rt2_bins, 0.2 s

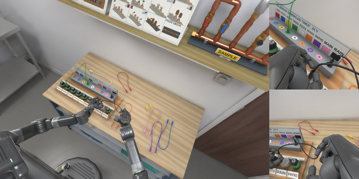R 528 -135 1045, 6 69 -72, 100 -8 0, 13, tips 17 27 106, 17 67 108, 6 43 74, -10 40 66, -21 39 60. L 582 36 957, 68 -47 -57, -57 -82 -1, 3, tips 21 -34 105, 18 -60 108, 7 -45 62, -10 -43 56, -22 -42 51. Base. Camera 142 -369 2035, 53 20 -83, 49 -87 10

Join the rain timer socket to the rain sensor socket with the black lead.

0 128 128 128 128 128 128 219 128 128 128 128 128 128 128 128 128 128 128 128 128 128 128 128 128 132 128 129 128 247 127 128 128 128 128 128 128 129 132 128 130 130 128 129 130 128 128 128
